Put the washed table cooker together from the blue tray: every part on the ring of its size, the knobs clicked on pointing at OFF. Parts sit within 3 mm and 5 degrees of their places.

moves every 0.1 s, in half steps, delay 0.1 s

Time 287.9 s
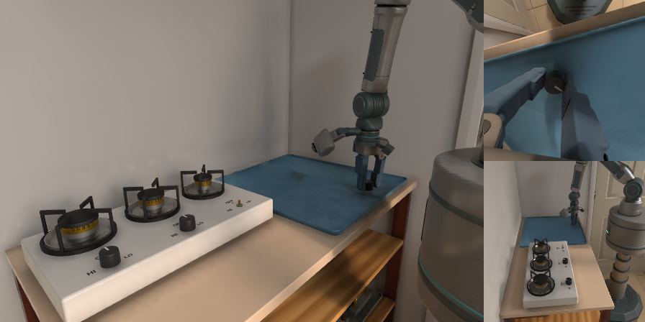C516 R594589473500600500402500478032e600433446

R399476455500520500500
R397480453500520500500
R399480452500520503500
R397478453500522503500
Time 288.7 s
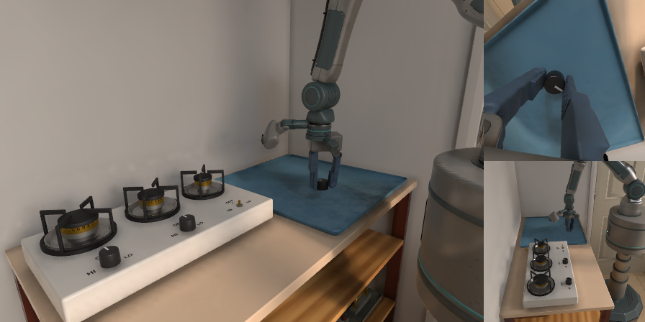C516 R552581455501600500400501507032e574428426

R399478455500522503500
R399478455500520503500
R400480453499520501500
R400480453499520501500
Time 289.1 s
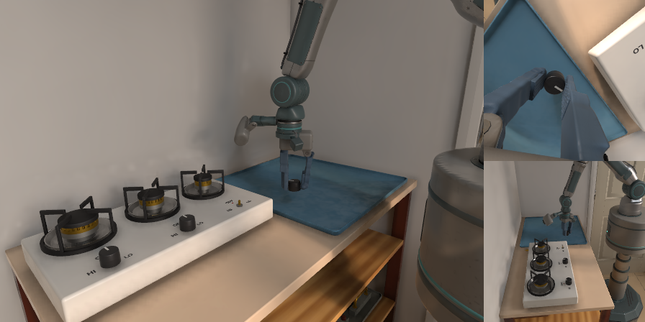C516 R530577445500600500403500523032e564428416

R401480455500520503500
R403478456500520503500
R410478458500518503500
R432482468499514501500
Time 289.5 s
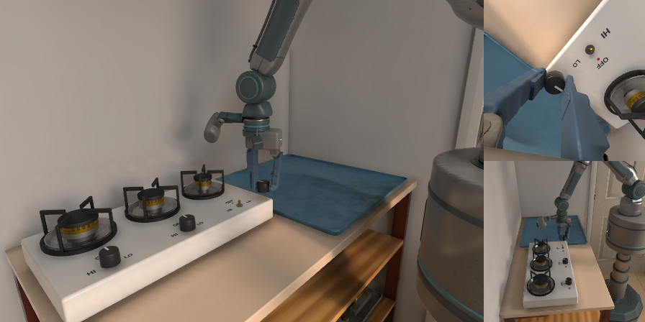C516 R509573436500600500407500537032e556431408

R457488480499510501500
R482494492
hold
hold
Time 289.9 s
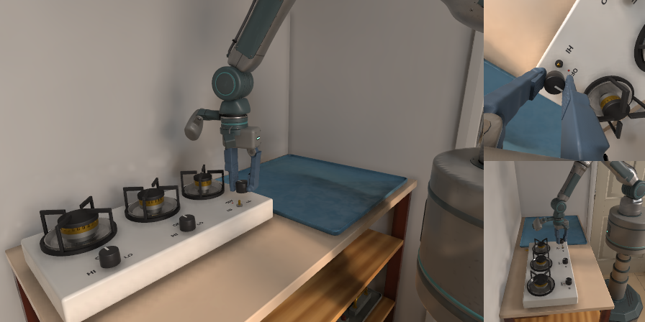C516 R501572433500600500410500543032e554432406

R503496500
hold
R503496500
R504496502
hold
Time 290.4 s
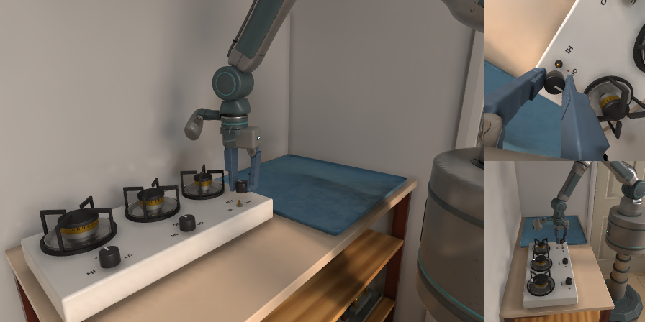C516 R501571433500600500409500542032e554432406

hold
hold
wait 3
R499500487501498504500
R494502476504494510500
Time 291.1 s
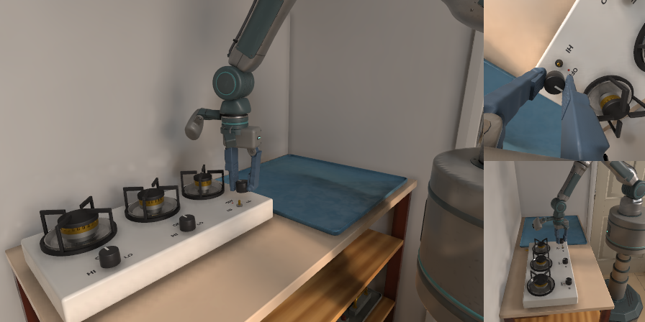C516 R501571433500600500409500542032e554432406

R490508471504492513500
R490512474501492513500
R496518484
R500518494
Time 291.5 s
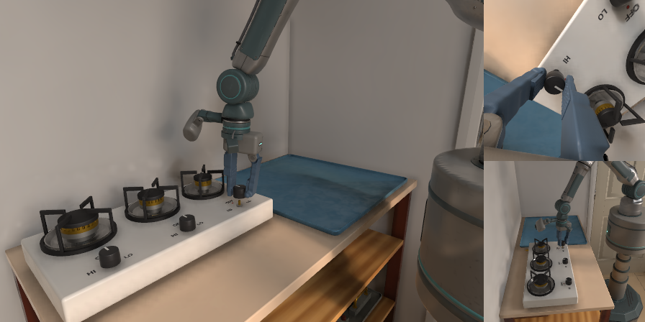C516 R499574427492600501408492537032e553431404

R503512500
hold
R504496499
hold
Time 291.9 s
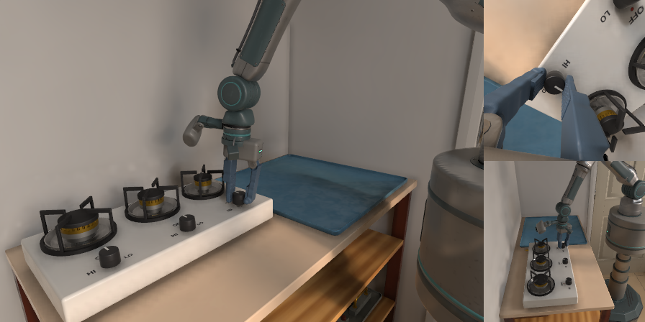C516 R499576427491600501408492537032e552432404

hold
hold
R501504499500500500490
R501512499500500500490
R503516500500500500490
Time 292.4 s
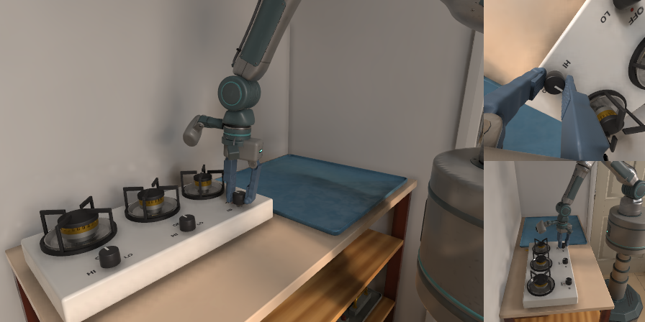C516 R499577427491600501408492537032e552433404

R503516500
R501520499
R501526499
hold
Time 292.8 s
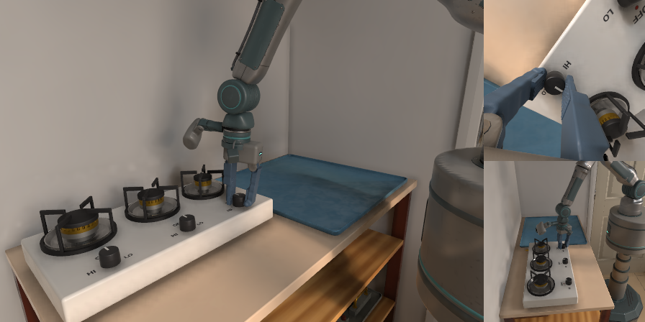C516 R499578427492600501408492537031e551434405

R501526499
hold
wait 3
R501518499
R501510499
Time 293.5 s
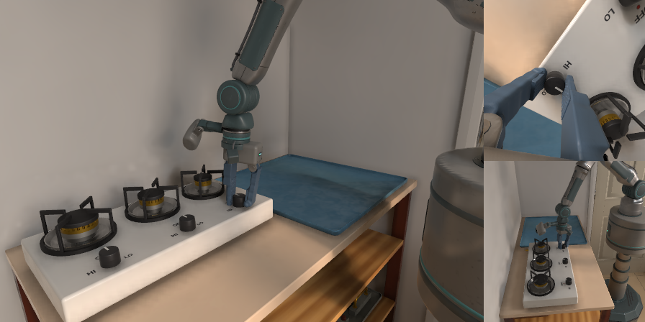C516 R499579427493600501407493537031e551435405

R501502499
R501494499
hold
R501492499
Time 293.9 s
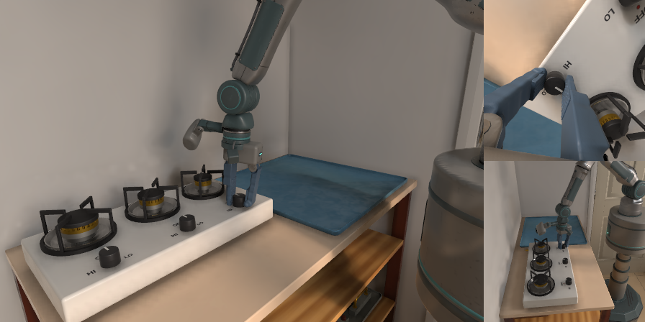C516 R499579427492600501407493537031e551434405

hold
hold
R501492499501500501512
hold
hold
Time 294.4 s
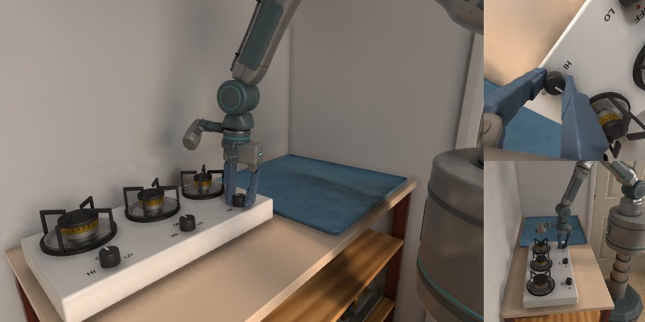C516 R499578427493600501407493537031e551434404

R504496499
hold
hold
R501488501
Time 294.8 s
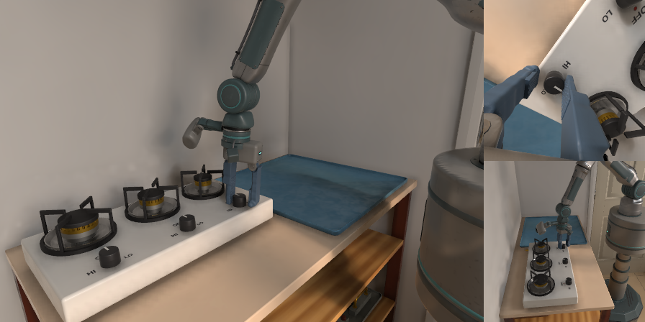C516 R498578427492600501408492537043e552434404

R499472501
R500446503
R506428503
R521426516
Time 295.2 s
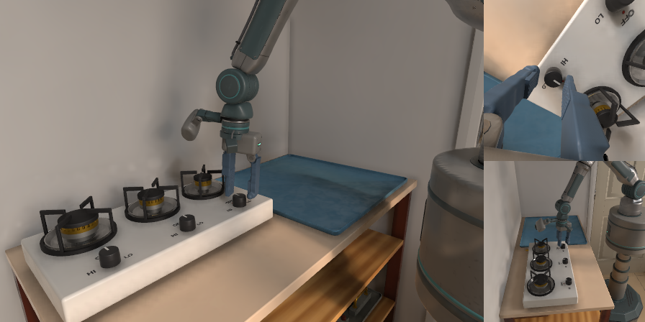C516 R498569428492600501408492537043e556428402

R535440533
R553460552
R567474566
R574482571
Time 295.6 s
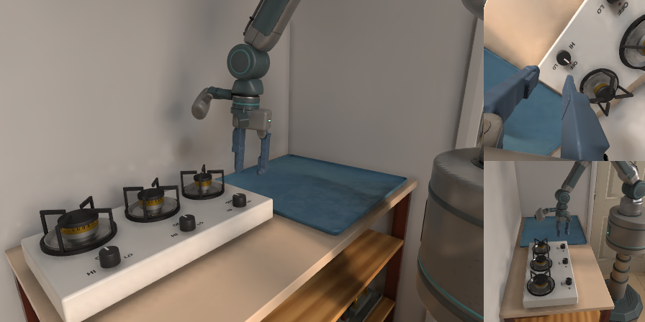C516 R508559438492600501408492537043e565421406

R574482571
R572482567
R565482562
R551488546
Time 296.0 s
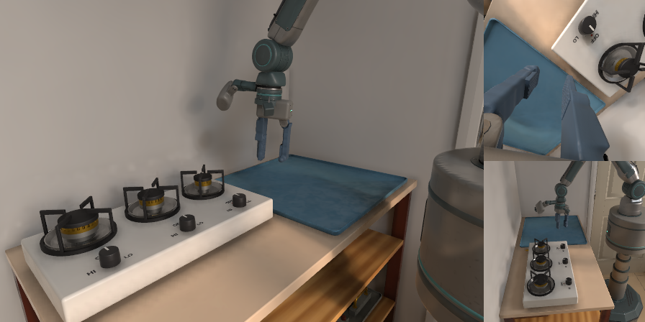C516 R522556452491600501408492537043e574418412

R533492530
R518494513
hold
hold
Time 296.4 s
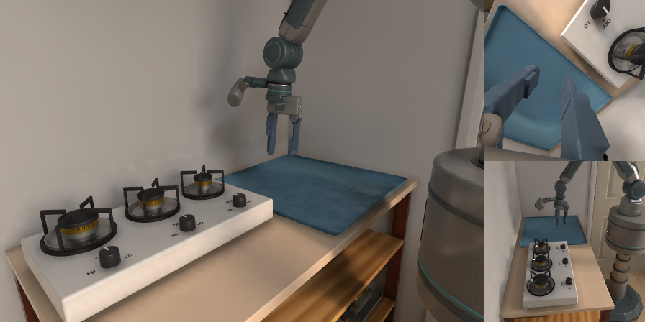C516 R526555456491600501408492537043e577418414

hold
hold
hold
hold
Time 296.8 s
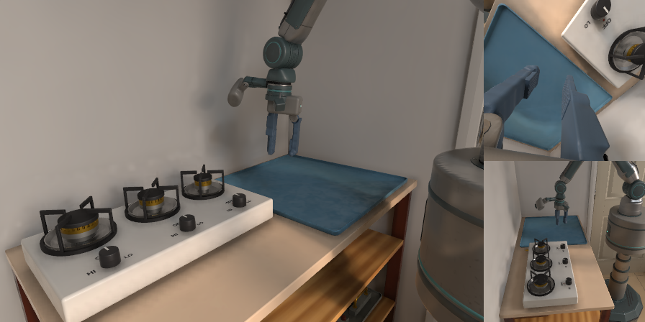C516 R526555456492600501408492537043e577418414

hold
hold
hold
hold
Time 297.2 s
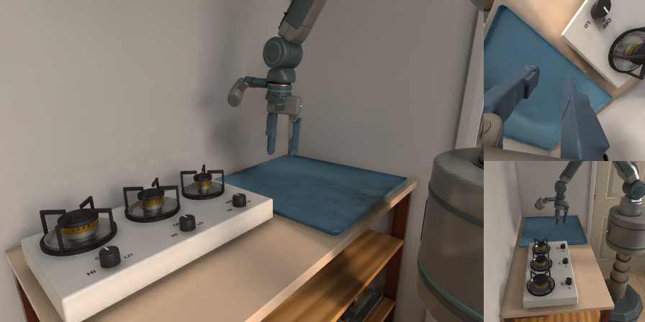C516 R526555456492600501408492537043e577418414

done
